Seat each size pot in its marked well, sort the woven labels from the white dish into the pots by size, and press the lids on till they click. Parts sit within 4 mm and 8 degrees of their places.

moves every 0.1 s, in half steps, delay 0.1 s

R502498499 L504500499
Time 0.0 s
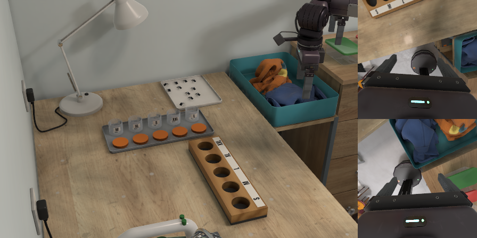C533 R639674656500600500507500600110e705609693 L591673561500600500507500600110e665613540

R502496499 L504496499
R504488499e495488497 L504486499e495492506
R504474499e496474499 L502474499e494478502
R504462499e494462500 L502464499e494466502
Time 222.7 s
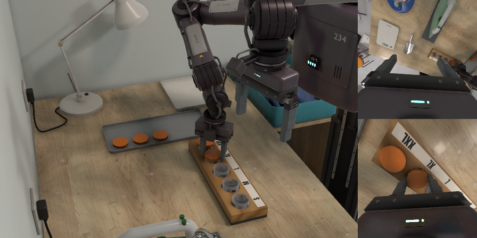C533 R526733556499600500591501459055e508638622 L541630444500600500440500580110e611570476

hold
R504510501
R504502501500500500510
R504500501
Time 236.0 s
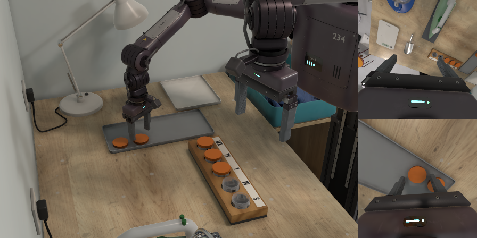C533 R464737595500600500441500419068e515631638 L541630444500600500440500580110e611569475

hold
hold
R504498499
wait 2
R504512499
R504526499
R504526501
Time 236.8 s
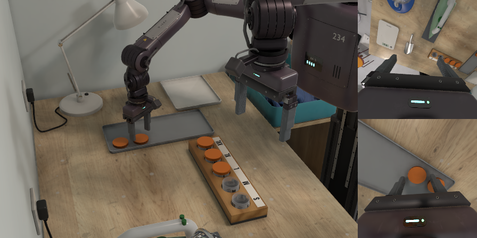C533 R465738595500600500441500419068e514632637 L541630444500600500440500580110e611569475

R503516501
R503506501500500500500
hold
R504498499
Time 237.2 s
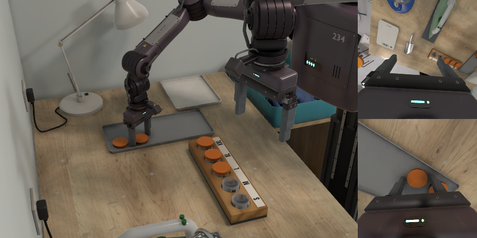C533 R465743595500600500441500419068e514633636 L541630444500600500440500580110e611569475

R504498499500500500478
hold
hold
hold
hold
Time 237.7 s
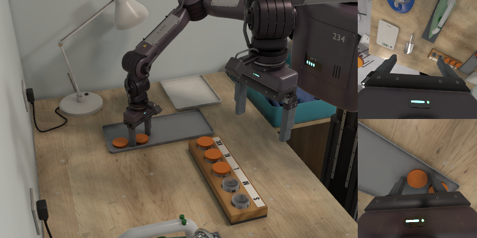C533 R465743595500600500441500419062e514633636 L541630444500600500440500580110e611569475

hold
hold
hold
R502486499
R502470499
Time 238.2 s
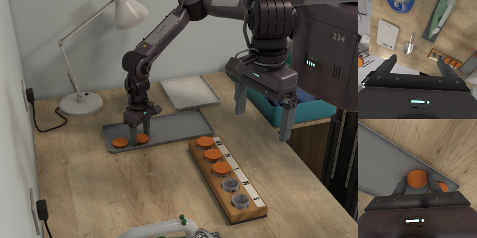C533 R465742595500600500441500419054e514633636 L541630444500600500440500580110e611569475

R502454499
R503442501
R506442498
R510450493
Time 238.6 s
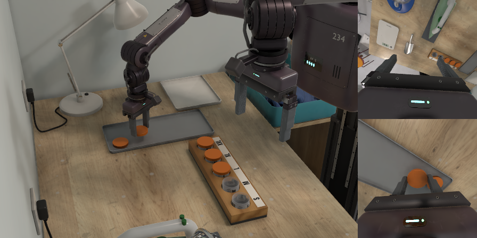C533 R465732595500600500441500419054e515631639 L541630444500600500440500580110e611569475

R522460478
R537472465502498499500
R549484455502492499500
R555492447500484500500
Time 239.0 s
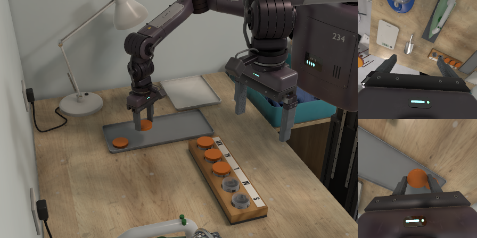C533 R470725589500600500443500418054e517629641 L541630444500600500440500580110e611569475

R558496444500474500500e487494485
R558498444500468500500e486494477
R557498446500466500500e484496476
R558500446499464498500
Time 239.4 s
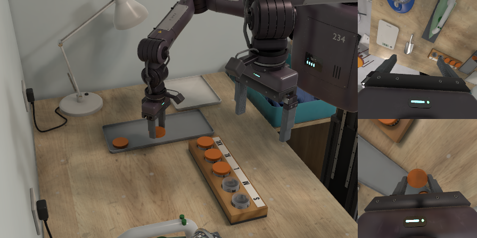C533 R482724577500600501460501408054e515628638 L541630444500600500440500580110e611570476

R558498444499464498500
R558498444500464500500
R557498446498464501500
R557498446498466501500
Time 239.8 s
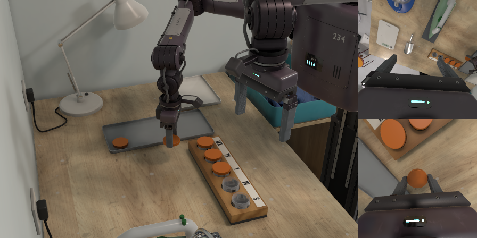C533 R494725565500600501487501401054e511628632 L541630444500600500440500580110e611569475

R558498446500466500500
R558498444500466500500e476498443
R556498445500466500500e479494440
R557498446500464500500
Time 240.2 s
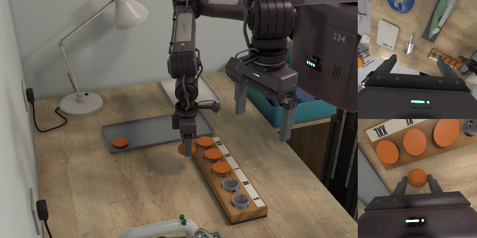C533 R506725553500600500513500401054e507629623 L541630444500600500440500580110e611569476

R558498446500464500500
R558498444499466498500
R558498446499466498500
R557498446500464500500
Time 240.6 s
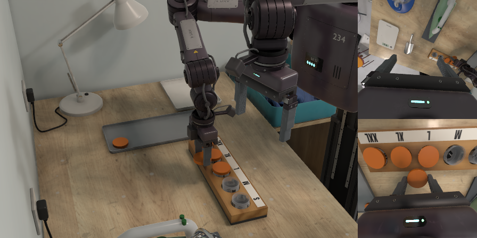C533 R519724541500600500539500408054e504629609 L541630444500600500440500580110e611569476

R557498446498464501500
R557500446498466501500e501498424
R551500450500466500500
R545500456500466500500
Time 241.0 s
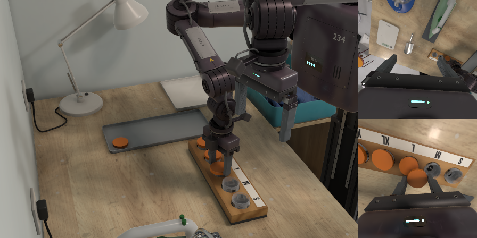C533 R531725529500600500562500422054e503629594 L541630444500600500440500580110e611569476

R536502468500472500500
R524506478500480500500
R515506487498488501500
R509506495
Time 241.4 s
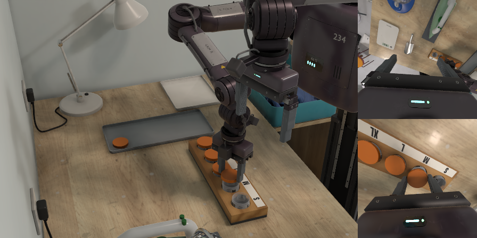C533 R537726522500600500576500435054e505629582 L541630444500600500440500580110e611569476

R504504501
hold
hold
hold
hold
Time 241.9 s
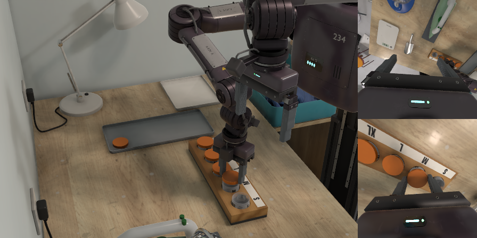C533 R538727522500600500577500436054e505630582 L541630444500600500440500580110e611569476

hold
R501500502
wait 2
R501498502
hold
R503500501
R503510501
R503520501502500499500
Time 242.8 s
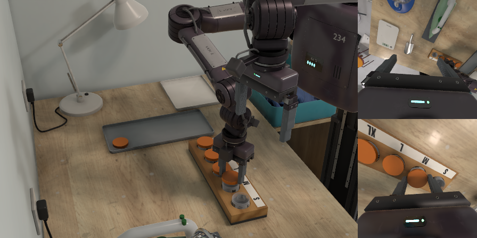C533 R538727522500600500577500436054e505630582 L541630444500600500440500580110e611569476

R500520500
R500514500
R503508501
hold
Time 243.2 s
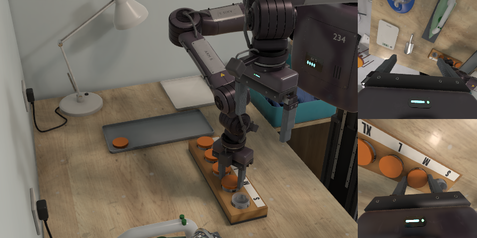C533 R537731522500600501577500436054e505632581 L541630444500600500440500580110e611569476

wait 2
R501506502
R501514502
R501522502
R501528502
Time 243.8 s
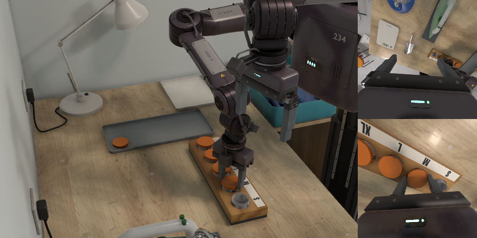C533 R537731522500600500577500436054e505633581 L541630444500600500440500580110e611569476

hold
R503526503
hold
hold
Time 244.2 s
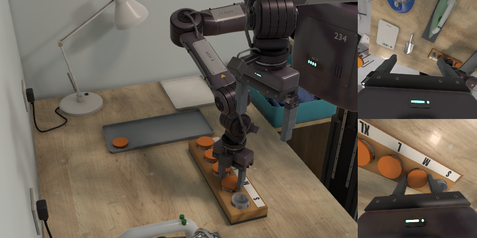C533 R537732522499600500577500436054e505633580 L542630444500600500440500580110e611570476

R503512503
R503502503500500500511
R503500503
hold
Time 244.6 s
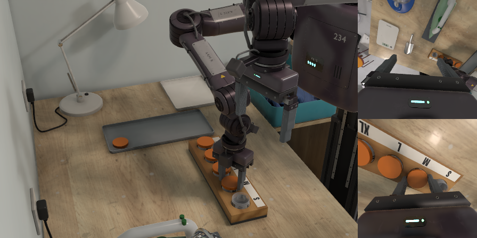C533 R537732522500600500577500436054e505633581 L541630444500600500440500580110e611570476

R503500503
hold
hold
R500496500
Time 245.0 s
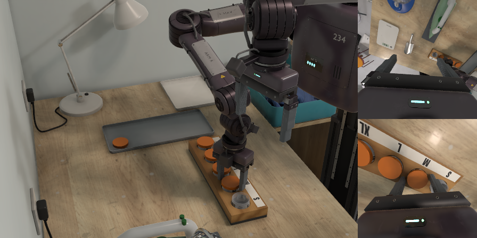C533 R538732522500600500577500436065e505633581 L541630444500600500440500580110e611569476

R500482500
R499470503
R488470514
R470478526500502500503
